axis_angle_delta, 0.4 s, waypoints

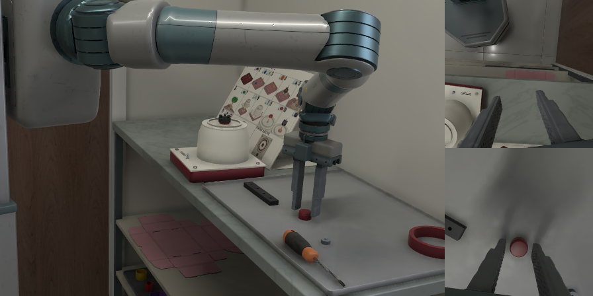R 531 -334 31, 0 0 -100, 20 -98 0, 42. L 439 324 297, 1 -1 -100, -1 100 -1, 56. Base. Camera -430 -1273 554, 58 76 -28, 81 -59 5

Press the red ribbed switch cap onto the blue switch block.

right position: 0.0 0.0 -1.1; rotation: -0.43 -0.90 -0.07 0.5; gripper: 1.8
left position: 0.0 0.0 0.0
base: 0.0 0.0 0.0
